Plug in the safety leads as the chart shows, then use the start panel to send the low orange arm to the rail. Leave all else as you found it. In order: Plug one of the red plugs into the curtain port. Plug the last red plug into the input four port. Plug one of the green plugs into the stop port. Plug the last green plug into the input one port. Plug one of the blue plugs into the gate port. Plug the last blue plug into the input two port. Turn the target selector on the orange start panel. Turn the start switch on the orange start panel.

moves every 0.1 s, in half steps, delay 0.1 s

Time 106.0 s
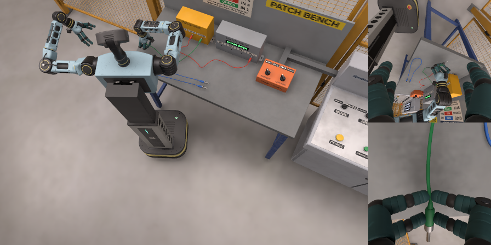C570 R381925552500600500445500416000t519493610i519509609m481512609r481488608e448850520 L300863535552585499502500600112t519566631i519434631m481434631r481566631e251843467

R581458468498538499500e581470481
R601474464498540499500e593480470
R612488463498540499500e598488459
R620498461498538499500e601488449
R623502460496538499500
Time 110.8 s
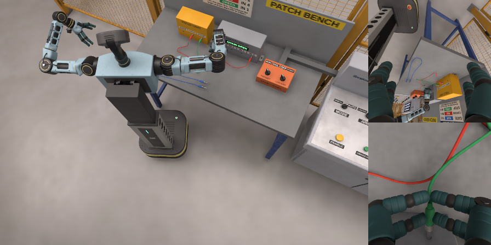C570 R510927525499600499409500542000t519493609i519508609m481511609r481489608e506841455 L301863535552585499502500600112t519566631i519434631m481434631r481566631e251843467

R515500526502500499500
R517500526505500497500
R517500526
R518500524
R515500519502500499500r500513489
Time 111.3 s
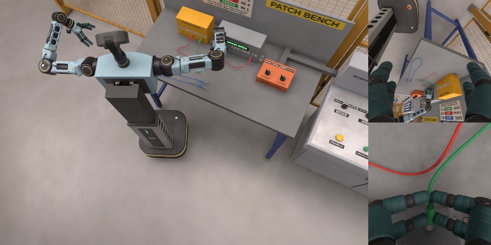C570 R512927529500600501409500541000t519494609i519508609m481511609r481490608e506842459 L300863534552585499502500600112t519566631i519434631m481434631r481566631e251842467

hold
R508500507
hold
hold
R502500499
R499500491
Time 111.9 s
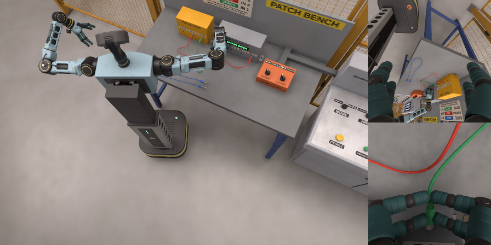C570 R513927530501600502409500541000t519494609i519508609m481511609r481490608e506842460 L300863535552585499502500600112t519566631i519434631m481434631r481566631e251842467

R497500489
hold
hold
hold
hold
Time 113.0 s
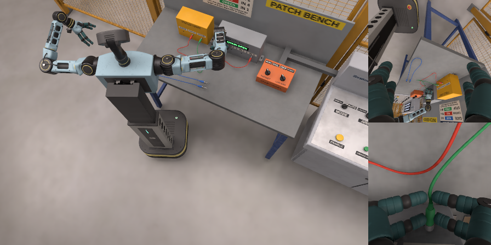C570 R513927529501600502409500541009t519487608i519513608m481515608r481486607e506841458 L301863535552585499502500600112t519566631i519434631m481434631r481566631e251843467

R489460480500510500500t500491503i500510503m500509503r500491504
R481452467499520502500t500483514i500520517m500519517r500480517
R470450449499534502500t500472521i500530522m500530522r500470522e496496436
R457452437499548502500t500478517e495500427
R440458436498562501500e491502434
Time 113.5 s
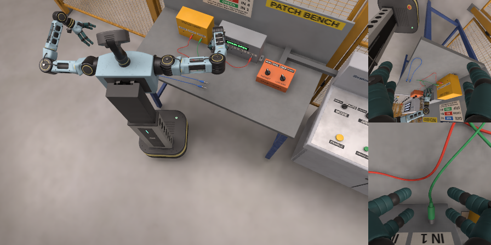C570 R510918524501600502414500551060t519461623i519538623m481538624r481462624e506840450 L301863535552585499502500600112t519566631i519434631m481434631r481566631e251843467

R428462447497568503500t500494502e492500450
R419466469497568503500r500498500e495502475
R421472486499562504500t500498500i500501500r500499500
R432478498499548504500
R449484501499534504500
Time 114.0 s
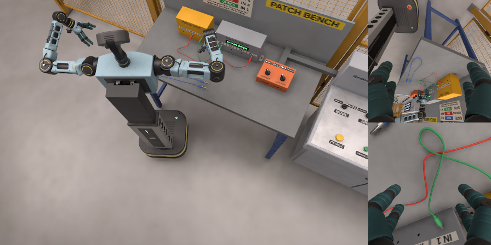C570 R495910515501600501447500585089t519447631i519553631m481553631r481447631e505840440 L301863535552585499502500600112t519566631i519434631m481434631r481566631e251842467

R470490501499518502500
hold
hold
hold
hold
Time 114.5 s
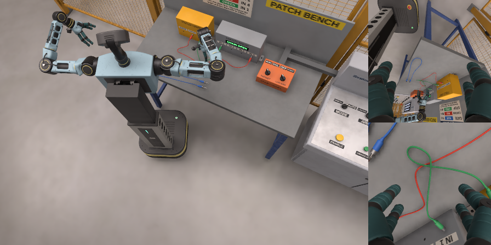C570 R488908515500600501461500592090t519447631i519553631m481553631r481447631e505840441 L301863535552585499502500600112t519566631i519434631m481434631r481566631e251843467

R501500498 B500504496
B497515486
B494530473
B492542462
B492548457
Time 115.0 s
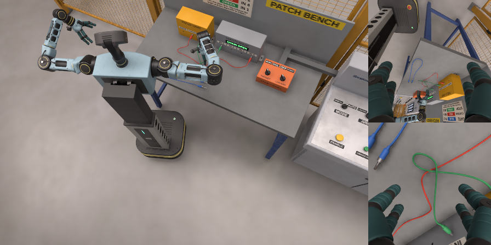C570 R485909508499600500466499594090t519447631i519553631m481553631r481447631e499840435 L299862539551586496508500600112t519566631i519434631m481434631r481566631e246843471

B491548458
B492540464
B495527475
B498512489
R515506498499502502500
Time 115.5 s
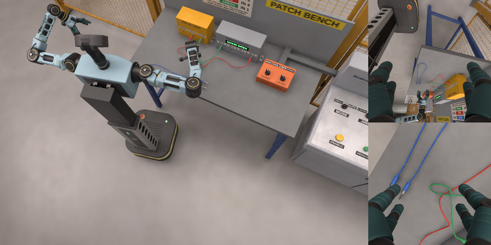C570 R469907492501600501478500598090t519447631i519553631m481553631r481447631e475840416 L288863546552585489520500598112t519566631i519434631m481434631r481566631e230842488

hold
hold
R492496498
hold
hold
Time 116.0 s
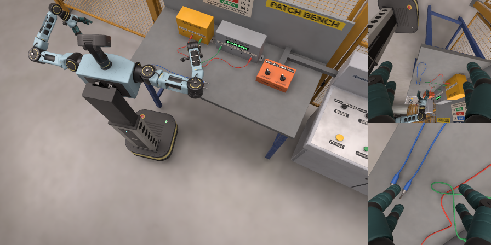C570 R471908492500600500479500598090t519447631i519553631m481553631r481447631e474840416 L290863546551585489520500598112t519566631i519434631m481434631r481566631e229843488

hold
hold
hold
hold
hold
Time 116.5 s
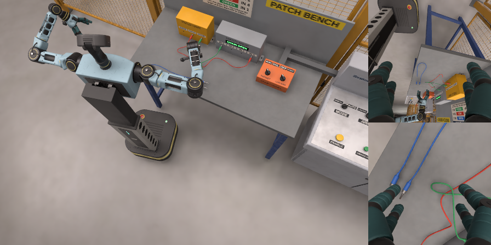C570 R471908492500600500479500598090t519447631i519553631m481553631r481447631e474840416 L290863546551585489520500598112t519566631i519434631m481434631r481566631e229843488

R499504489500506500500
R501510475500514500500
R503520455500528500500
R503530436500538500500
R504542420500550500500
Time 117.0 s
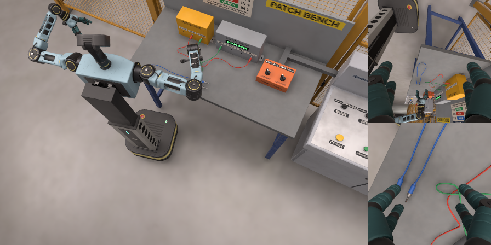C570 R471911487500600500489500599090t519447631i519553631m481553631r481447631e473840413 L290863546551585489520500598112t519566631i519434631m481434631r481566631e229843488

R504550411500558500500
R506552418500558500500e462498440
R505550430500552500500e468502455
R503540449500540500500
R502528465498528499500
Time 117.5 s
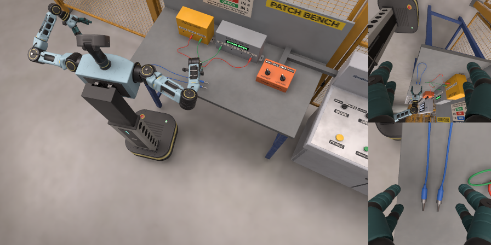C570 R472921470500600501530499595090t519447631i519553631m481553631r481447631e465840399 L290863546551585489520500598112t519566631i519434631m481434631r481566631e229842488

R501514482
R500506492500506500500
hold
R499500498
hold
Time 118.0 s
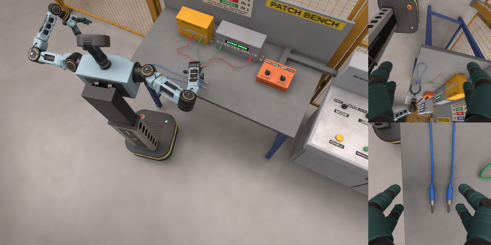C570 R472924467500600500539500592090t519447631i519553631m481553631r481447631e463839397 L290863546551585489520500598112t519566631i519434631m481434631r481566631e229842488

Rt500506500i500494500m500495500r500506500
R500506500t500512494i500488495m500489496r500512495
R500512500t500512492i500488493m500489495r500512494
R500522500t500518484i500485486m500487487r500515486
R502530501500498500500t500515485i500484484m500484483r500516484
R500536500t500511488i500487486m500486485r500513486
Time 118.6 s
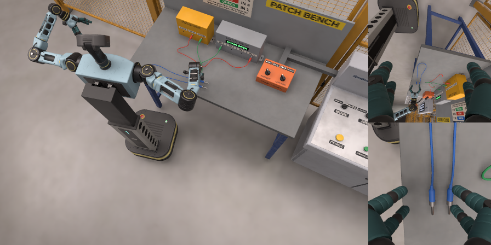C570 R472926467500600500539500592060t518463622i519539625m481541626r481460625e464839398 L290863546551585489520500598112t519566631i519434631m481434631r481566631e229842488

R500536500500498500500t500508493i500491490m500490489r500509490
R501536498500498500500t500507496i500492494m500492493r500508494
R500534500t500503499i500496498m500493497r500507497
R501534498t500503500i500497499m500497499r500503499
R501532498t500501500m500500499r500502499e508510515
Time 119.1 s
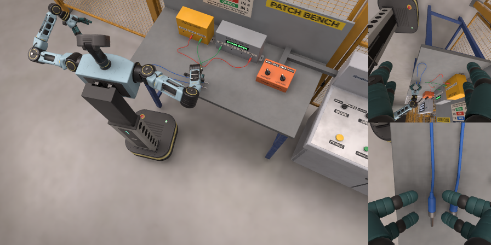C570 R473934468500600500537500593029t519478609i519523610m481524610r481477610e467840402 L290863546551585489520500598112t519566631i519434631m481434631r481566631e229842488

R501526498t500503498i500495498m500498498r500504498
R499520498t500501500i500498500m500498500r500501500
Ri500499500
R499504498
hold
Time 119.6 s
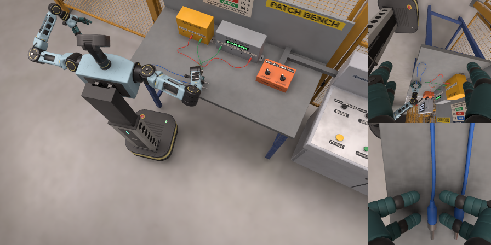C570 R473940468500600500537500593024t518480609i519520609m481521609r481480609e469841405 L290863546551585489520500598112t519566631i519434631m481434631r481566631e229842488

Rt500505500i500495500m500495500r500505500
hold
R500500500t500505500i500495500m500495500r500505500
Rt500505500i500495500m500495500r500505500
Rt500505500i500495500m500495500r500505500
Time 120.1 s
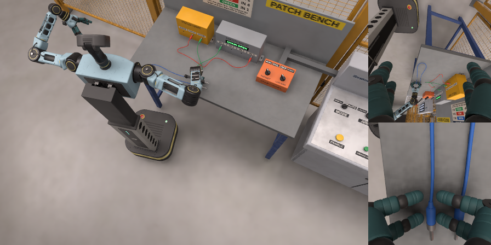C570 R473940468500600500537500593014t519485609i519516609m481516609r481484609e469841405 L290863546551585489520500598112t519566631i519434631m481434631r481566631e229842488

Rt500505500i500495500m500495500r500505500
Rt500505500i500495500m500500499r500501500
Rt500505499i500495500m500500499r500500499
Rt500505499i500495500
Rt500505500i500495500
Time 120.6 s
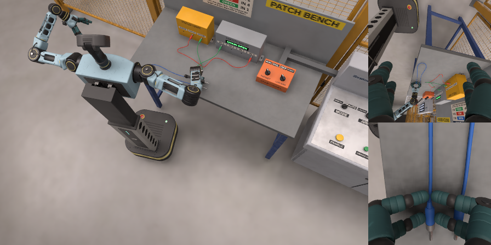C570 R473940468500600500537500593001t519492609i519509609m481514609r481487610e469841405 L290863546551585489520500598112t519566631i519434631m481434631r481566631e229842488

Rt500504500i500497500
Rt500502497i500496497m500496498r500504498
Rt500504495i500493494m500493496r500507496
Rt500506495i500491493m500491495r500509495
hold
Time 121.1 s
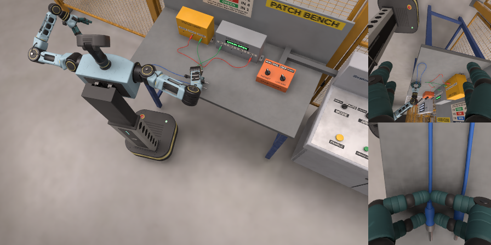C570 R473940468500600500537500593000t519494609i519508609m481513609r481488609e469841405 L290863546551585489520500598112t519566631i519434631m481434631r481566631e229842488

hold
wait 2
R499494498
R499484498
R501462498
R501444498
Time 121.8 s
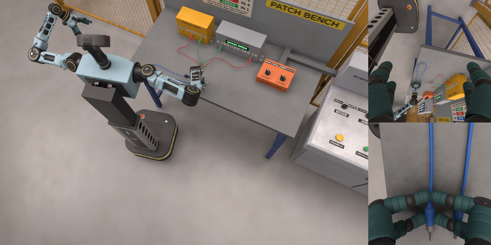C570 R473939468500600500537500593000t519494609i519508609m481512609r481488609e468841405 L290863546551585489520500598112t519566631i519434631m481434631r481566631e229842488

R499440498
R499448498
R499466498
hold
hold
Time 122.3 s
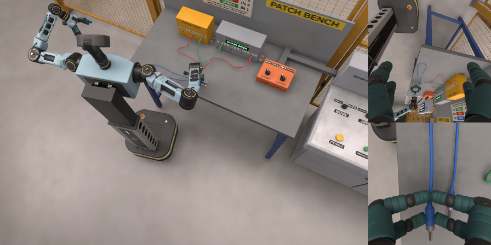C570 R473928467500600500537500593000t519494609i519508609m481512609r481488609e465839399 L290863546551585489520500598112t519566631i519434631m481434631r481566631e229842488

hold
R495490503500494500500
R488478507500486500500
R474462517500472500500e500502500
R464452529500460500500e505506506
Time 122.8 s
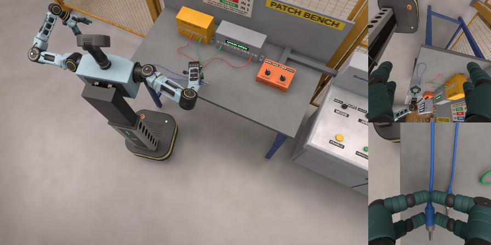C570 R471925468500600500532500595000t519494609i519508609m481512609r481488609e465839399 L290863546551585489520500598112t519566631i519434631m481434631r481566631e229842488

R455454551500452500500
R451464573500448500500
R450480596499446502500
R450494610499446502500
R451502621500446500500
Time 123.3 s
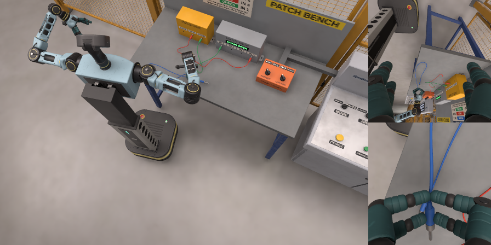C570 R462918483500600500495500600000t519494609i519508609m481512609r481488609e471840408 L290863546551585489520500598112t519566631i519434631m481434631r481566631e229843488

R448504622502446501500
R448504622502446501500
R448504622502448501500
R448504622502448501500e494500644
R448506622502448501500e483494639
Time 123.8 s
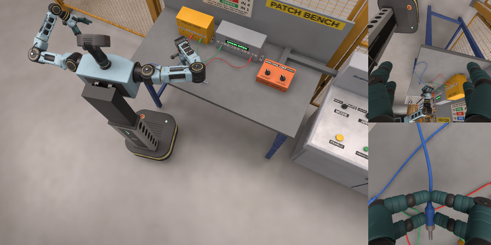C570 R451919511500600499456501590000t519494610i519508609m481512609r481488609e478841440 L290863546551585489520500598112t519566631i519434631m481434631r481566631e229843488

R450506623504448501500
R452506621504448499500
R453504620504448499500
R456508616502450501500
R468512605502458501500
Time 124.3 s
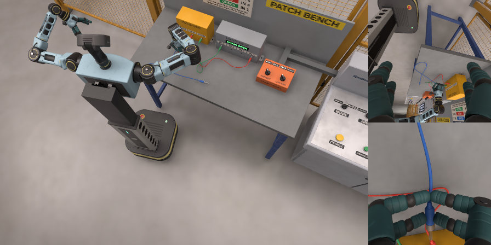C570 R440920538500600499424501565000t519494610i519508609m481512609r481488609e471841469 L290863546551585489520500598112t519566631i519434631m481434631r481566631e229843488

R481520590502468501500
R497524570504480499500
R510528551
R515524532
R515520519
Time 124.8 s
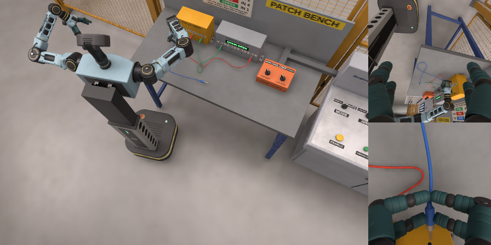C570 R436925556500600499413500549000t519494610i519508609m481512609r481488609e460845486 L290863546551585489520500598112t519566631i519434631m481434631r481566631e229843488

hold
hold
hold
hold
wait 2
R503500497
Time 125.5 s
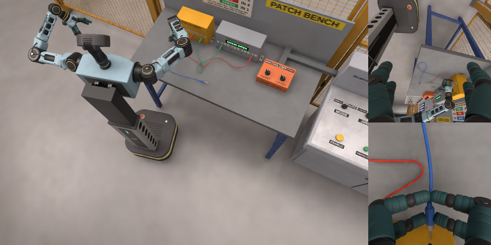C570 R438927558500600500413500550000t519494610i519508609m481512609r481488609e458847487 L290863546551585489520500598112t519566631i519434631m481434631r481566631e229843488

hold
hold
R501498496
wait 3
R502498501t500506495i500490493m500491494r500509494
R505498504t500509492i500486489m500486490r500514490
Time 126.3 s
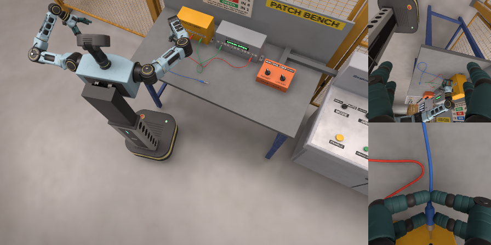C570 R438927557500600500413500550000t519494610i519508609m481512609r481489609e459847487 L290863546551585489520500598112t519566631i519434631m481434631r481566631e229843488

R508498509t500510491i500484487m500485488r500515488
R509498511m500485488r500515488
R510498514t500509492i500486489m500487490r500513490
R510498516502500499500t500507494i500489492m500490493r500511493
R512498516t500506496i500492494m500493495r500508495
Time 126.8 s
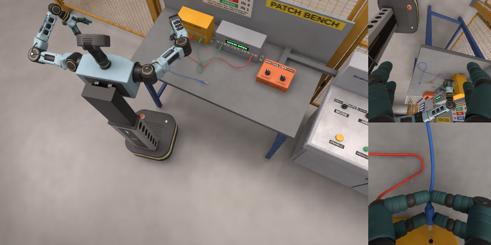C570 R440927560500600500413500550000t519494609i519507609m481511608r481489608e457848489 L290863546551585489520500598112t519566631i519434631m481434631r481566631e229843488

R515498519t500504497i500495496m500496497r500505497
R516498522t500503498i500496497m500497498r500504497
R515500526
R517500526e470502524
R517500526i500495496m500495497r500505497
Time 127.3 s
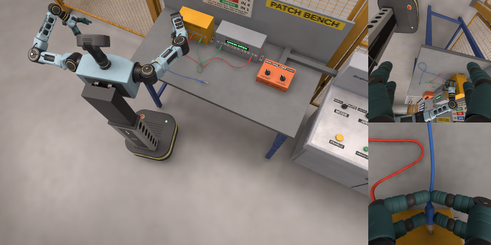C570 R443926565501600501413500550000t519494610i519507609m481512609r481488609e454849491 L290863546551585489520500598112t519566631i519434631m481434631r481566631e229843488

R516500524i500495497m500496498
R514502521r500504498
hold
hold
R507500504
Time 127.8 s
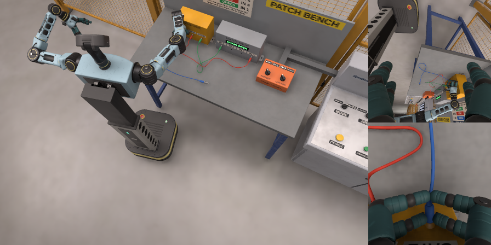C570 R444926568501600501413500550000t519494610i519507609m481512608r481489608e449849495 L289863546551585489520500598112t519566631i519434631m481434631r481566631e229842488

hold
hold
R508500507
R510500509
hold
hold
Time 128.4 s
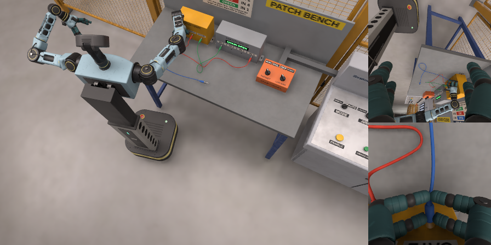C570 R444926568501600501413500550000t519494610i519507609m481512608r481489609e449849495 L289863545551585489520500598112t519566631i519434631m481434631r481566631e229842488

hold
R502502499500500500500
R499502491
R499502489
hold
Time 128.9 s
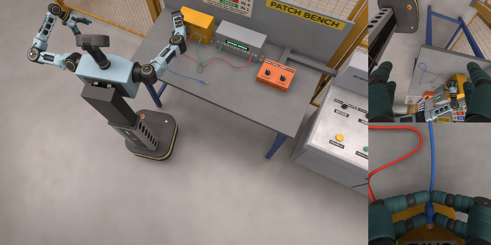C570 R444926568501600502413500550000t519494610i519507609m481512608r481489609e450849494 L290863546551585489520500598112t519566631i519434631m481434631r481566631e229842488

R499500491
hold
R500500494
hold
Rt500501498i500498498m500498499r500502499
R501500496t500493499i500506499m500504500r500496500
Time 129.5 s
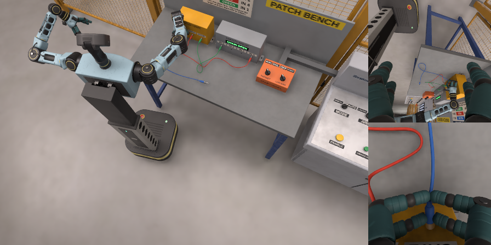C570 R444926568501600502413500550000t519494610i519508609m481512608r481489608e451849494 L290863546551585489520500598112t519566631i519434631m481434631r481566631e229843488

Rt500485500i500514500m500510501r500489501
R501498496t500484500i500515500m500512501r500488501
R500488494i500512500
R497476491t500497500i500504500m500503500r500497500
R490462478500504500500t500494503i500507503m500506503r500494503
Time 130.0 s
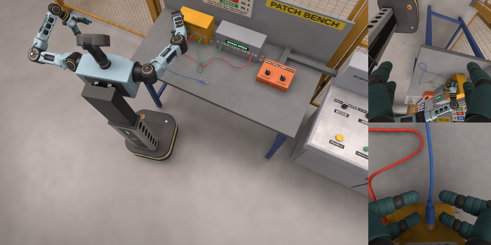C570 R444926567501600501413500550027t519478609i519522609m481522609r481478609e451848493 L290863546551585489520500598112t519566631i519434631m481434631r481566631e229843488

R482448463500508500500t500483515i500519518m500519518r500481518
R468446440499512502500t500472521i500525521m500525521r500475521
R453450421499518502500t500478516e549462456
R435462411499524502500i500515507m500515507r500485507
R417470410498528501500t500495501
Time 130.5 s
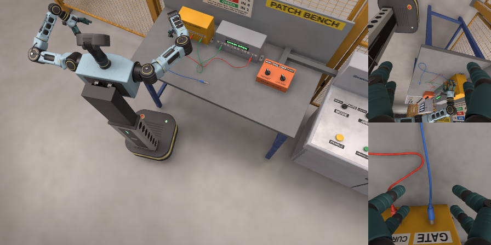C570 R439916559501600502417500555077t519452629i519545629m481545629r481455629e460842486 L290863546551585489520500598112t519566631i519434631m481434631r481566631e229843487

R402480416497528503500r500495501
R390484422497528503500t500498500
R384488429497528503500
R379490432497526503500e479494527
R379490432497526503500e472492531
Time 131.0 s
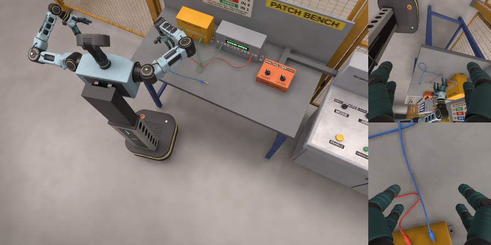C570 R417912541501600502430500572090t519447631i519553631m481553631r481447631e464839482 L290863546551585489520500598112t519566631i519434631m481434631r481566631e229842488

R379490430498526501500e465494539
R379490430498528501500e457498543
R379490430498528501500e452502548
R384490433499526504500e444502548
R393492438499524504500
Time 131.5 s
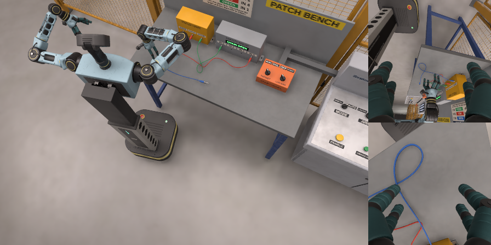C570 R391909527501600501446500584090t519447631i519553631m481553631r481447631e456837491 L290863546551585489520500598112t519566631i519434631m481434631r481566631e229843488

R413494448499520502500
R436494462499514502500
R461496476499508502500
hold
hold
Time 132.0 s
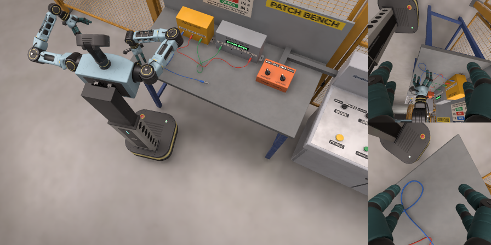C570 R372908517501600500459500591090t519447631i519553631m481553631r481447631e445838499 L290863546551585489520500598112t519566631i519434631m481434631r481566631e229843488

hold
hold
hold
B500497499
B502490496
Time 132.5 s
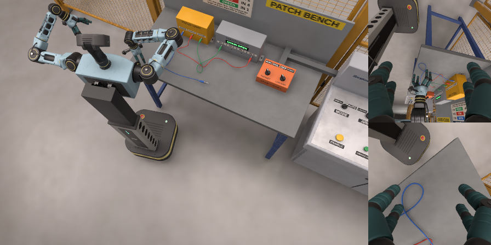C570 R372908517500600500459500591090t519447631i519553631m481553631r481447631e445838499 L290863546551585489520500598112t519566631i519434631m481434631r481566631e229843488

B503480493
R509500497 B505470490
B506460486
B507452483
B508445481
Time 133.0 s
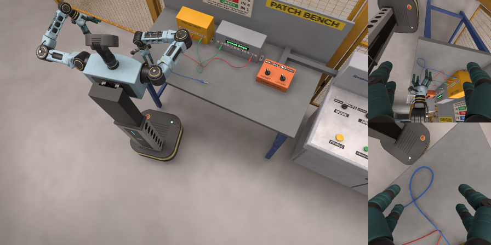C570 R390908514500600500462500593090t519447631i519553631m481553631r481447631e460838494 L309863547551585487524500597112t519566631i519434631m481434631r481566631e243842490

B509440479
B509436477
B509434477
B509433477
B510433477
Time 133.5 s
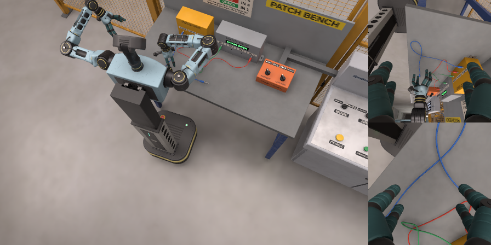C570 R430908506500600500470500595090t519447631i519553631m481553631r481447631e497838481 L352863545550585483532500595112t519566631i519434631m481434631r481566631e281843494

B509435477
B509440478
B508446481
B507452484
B506460486
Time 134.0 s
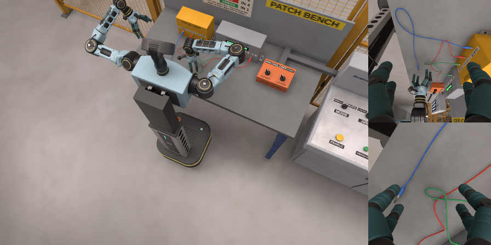C570 R469908495500600500478500597090t519447631i519553631m481553631r481447631e533838465 L394863540548585479539500592112t519566631i519434631m481434631r481566631e320843495

B505470489
B503480492
B501489496
hold
hold
